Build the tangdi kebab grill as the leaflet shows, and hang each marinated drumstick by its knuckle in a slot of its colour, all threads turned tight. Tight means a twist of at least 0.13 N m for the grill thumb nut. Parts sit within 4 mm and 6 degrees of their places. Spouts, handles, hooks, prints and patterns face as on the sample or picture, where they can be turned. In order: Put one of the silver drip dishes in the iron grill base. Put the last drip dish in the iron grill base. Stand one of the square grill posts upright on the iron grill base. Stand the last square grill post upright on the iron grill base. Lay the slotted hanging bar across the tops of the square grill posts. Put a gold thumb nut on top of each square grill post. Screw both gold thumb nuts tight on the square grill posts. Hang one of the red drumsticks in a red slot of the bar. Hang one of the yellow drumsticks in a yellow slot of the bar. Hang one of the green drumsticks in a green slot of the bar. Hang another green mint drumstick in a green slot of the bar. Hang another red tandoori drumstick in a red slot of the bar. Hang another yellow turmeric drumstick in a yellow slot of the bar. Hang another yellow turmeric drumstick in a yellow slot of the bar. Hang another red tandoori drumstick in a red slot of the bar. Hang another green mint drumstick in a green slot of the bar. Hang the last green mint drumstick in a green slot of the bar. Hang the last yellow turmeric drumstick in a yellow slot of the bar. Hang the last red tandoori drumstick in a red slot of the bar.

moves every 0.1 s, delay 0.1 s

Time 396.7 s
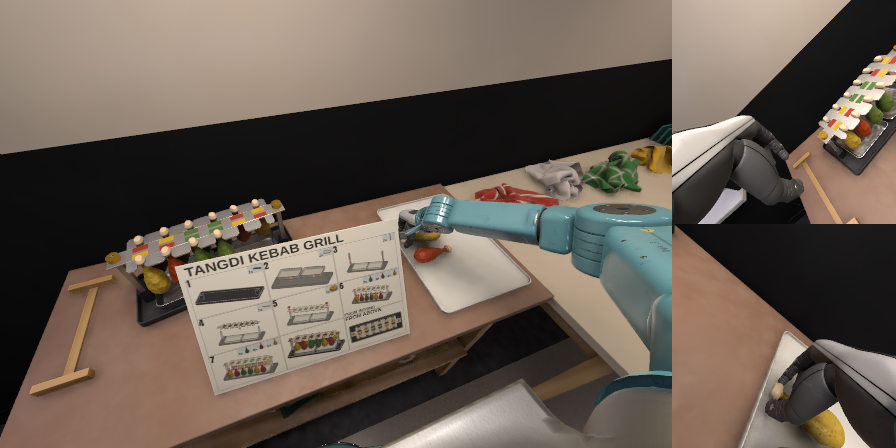C546 R550652382500600500483500599013t516527625i515566626m506544574e594569308 L374574303500600500534500406020t515478624i515429626m506457574e367530208 E480546

Rt499505500i500494500
Rt500501500i500497500
Rt501504498i501494498
Rt501508497i501491497m500500497
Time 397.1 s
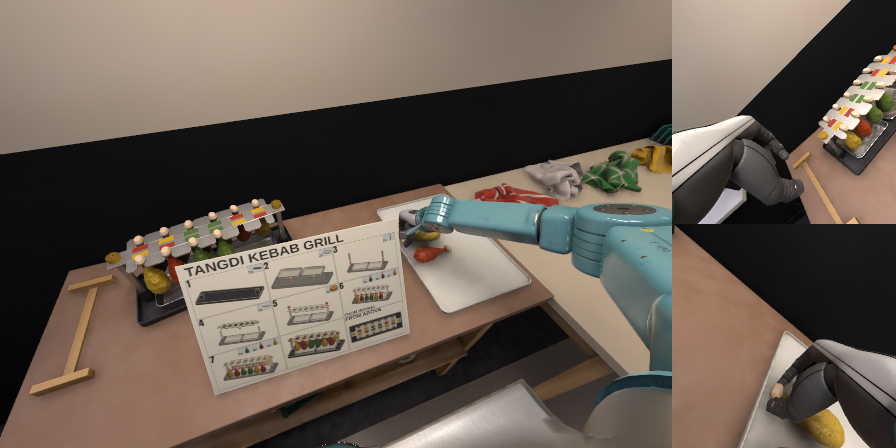C546 R550652382500600500483500599010t515528625i515563626m506544574e594569308 L374574303500600500534500406020t515478624i515429626m506457574e367530208 E480546

hold
R500499500500500501500t501509498m500500497
R502490501500500503500m500500497
R504479501499500506500m500500497
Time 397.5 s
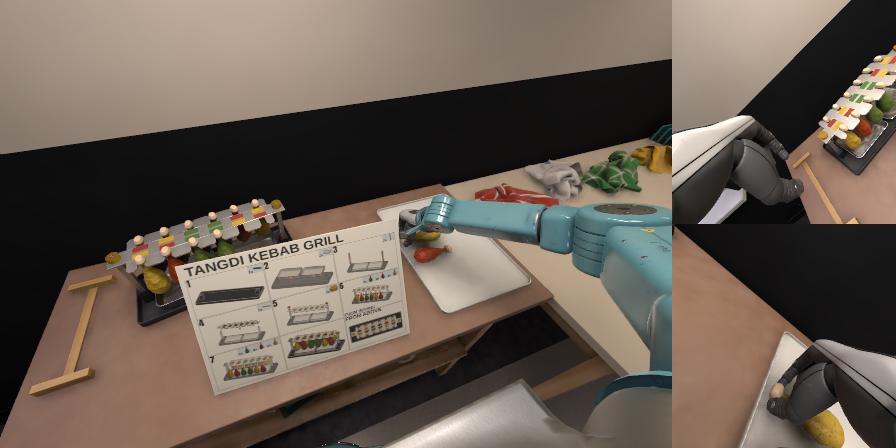C546 R551651382499600500483500599008t515529624i515561625m506544571e595568308 L374574303500600500534500406020t515478624i515429626m506457574e367530208 E480546

R507466501499500509500
R511458501498500511500m500500497
R515453503498500512500
R516453503498500513500
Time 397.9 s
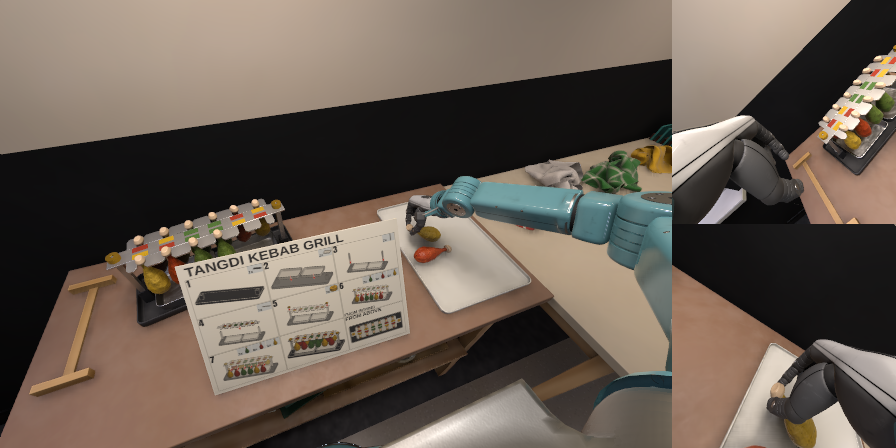C546 R554634383484599498483499599008t516530624i515561625m506544567e604559305 L374574303500600500534500406020t515478624i515429626m506457574e367530208 E480546

R517455503497500512500i501492498m500500497
R517459503497500511500
R514467502498500509500
R510476501499500507500m500501498
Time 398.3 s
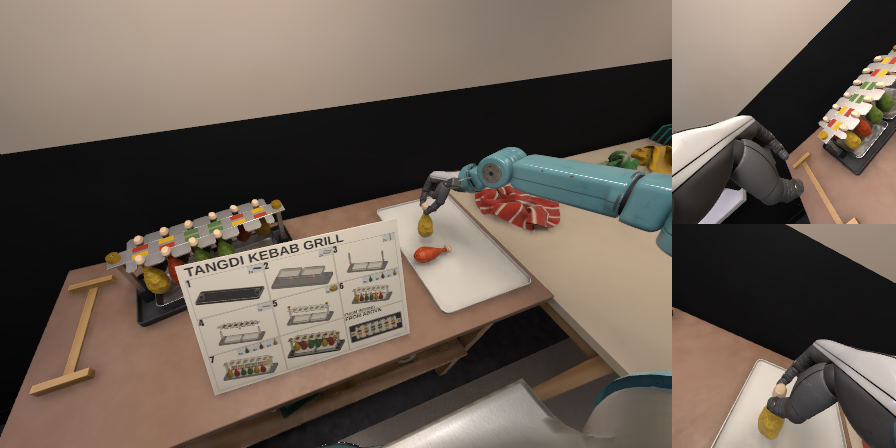C546 R561617384469595495483500599008t516530624i515561626m506545565e611553300 L374574303500600500534500406020t515478624i515429626m506457574e367530208 E480546

R505487501499500504500
hold
hold
hold
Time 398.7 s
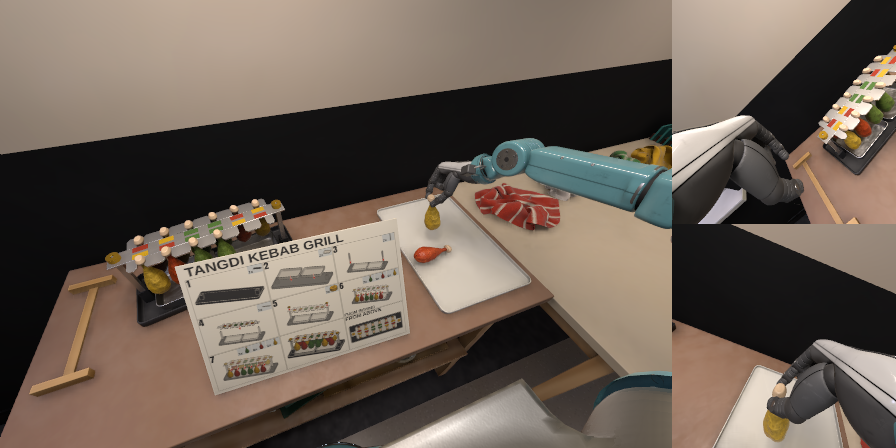C546 R562614384465594494483500599008t515530624i515561626m506546563e612552299 L374574303500600500534500406020t515478624i515429626m506457574e367530208 E480546

hold
hold
hold
R487500496500498501500
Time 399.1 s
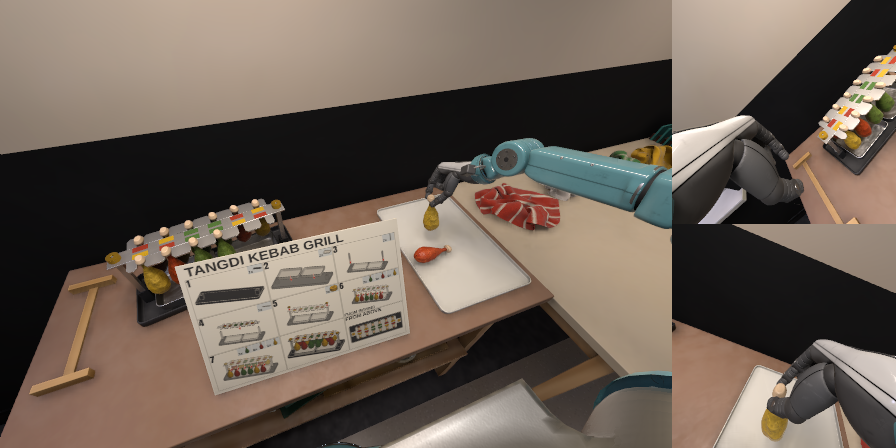C546 R562614384465594494483500599008t516530624i515561626m506546563e612552299 L374574303500600500534500406020t515478624i515429626m506457574e367530208 E480546

R473499492500497501500
R459498489500495501500e493499508
R450498487499494502500e490500510
R445497485499493503500e487503512
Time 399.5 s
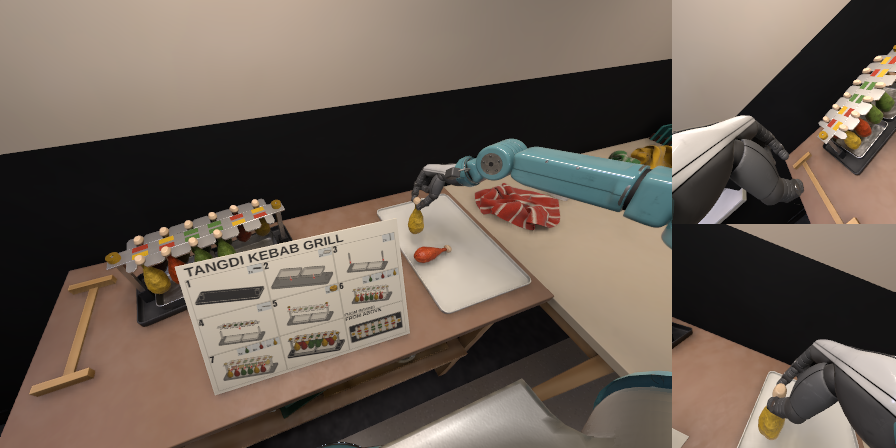C546 R546614380464593492477500597008t515530624i515561626m506546563e609552302 L374574303500600500534500406020t515478624i515429626m506457574e367530208 E480546

R445498484499493503500e485505513
R445498485500493502500
R445498485499493502500
R445497485499493503500
